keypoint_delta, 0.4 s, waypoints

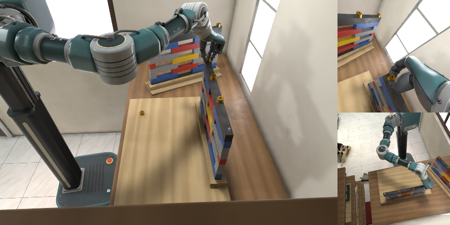R 149 446 772, 0 100 0, 80 0 60, 12, tips 14 33 124, 25 60 125, 7 60 125, -10 43 56, -22 41 51. Base. Camera 743, -1 70 72, 100 2 0

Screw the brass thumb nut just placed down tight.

R500499500507499512492500489t507528488i497486495m498485492r500500501l501499501
